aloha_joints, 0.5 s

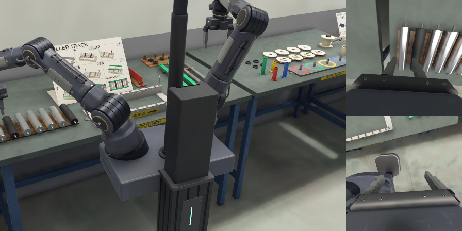R joints 14 -13 4 94 -19 95 -12, 294 -361 402, 0 0 -100, 0 -100 0, 110. L joints 30 48 -14 52 -5 69 -30, 512 570 110, 0 0 -100, 12 -99 0, 43. Torso joints 581. Base. Camera -1126 573 981, 77 -40 -49, -43 -90 6
[0.523, 0.844, -0.246, 0.901, -0.095, 1.198, -0.521, 0.39, 0.245, -0.222, 0.077, 1.637, -0.328, 1.660, -0.210, 1.00, 0.581, 0.000, 0.000, 0.000]

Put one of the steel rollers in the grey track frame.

[0.545, 0.899, -0.240, 0.890, -0.089, 1.145, -0.529, 0.39, 0.245, -0.222, 0.078, 1.637, -0.329, 1.660, -0.209, 1.00, 0.581, 0.000, 0.000, 0.000]
